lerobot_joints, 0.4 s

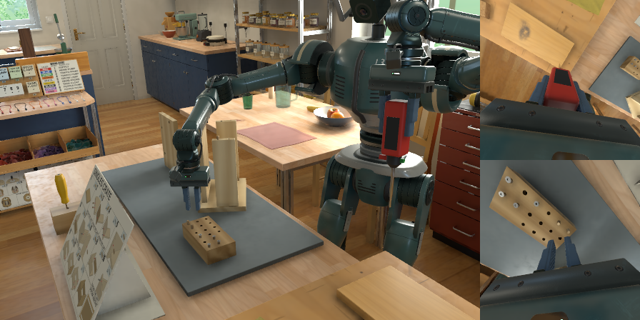R joints 77 45 -93 72 -95 75 -7, 541 -317 126, 0 0 -100, 57 -82 -1, 19. L joints 123 46 -102 87 -75 99 38, 503 269 460, 14 4 -99, -4 -100 -4, 42. Torso joints 471. Base. Camera 1319 598 737, -69 -63 -37, -66 75 -5
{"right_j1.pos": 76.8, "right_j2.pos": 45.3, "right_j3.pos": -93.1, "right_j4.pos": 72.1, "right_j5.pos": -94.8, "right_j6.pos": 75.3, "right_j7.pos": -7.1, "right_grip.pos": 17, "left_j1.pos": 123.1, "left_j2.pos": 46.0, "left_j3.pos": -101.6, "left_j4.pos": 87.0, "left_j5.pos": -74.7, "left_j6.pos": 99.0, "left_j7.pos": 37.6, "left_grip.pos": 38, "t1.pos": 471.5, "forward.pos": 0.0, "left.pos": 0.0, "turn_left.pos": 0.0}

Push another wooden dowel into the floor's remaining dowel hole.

{"right_j1.pos": 75.4, "right_j2.pos": 40.7, "right_j3.pos": -93.1, "right_j4.pos": 65.6, "right_j5.pos": -95.2, "right_j6.pos": 73.9, "right_j7.pos": -9.3, "right_grip.pos": 17, "left_j1.pos": 123.1, "left_j2.pos": 46.0, "left_j3.pos": -101.5, "left_j4.pos": 87.0, "left_j5.pos": -74.7, "left_j6.pos": 99.1, "left_j7.pos": 37.7, "left_grip.pos": 29, "t1.pos": 471.6, "forward.pos": -0.1, "left.pos": 0.0, "turn_left.pos": 0.0}
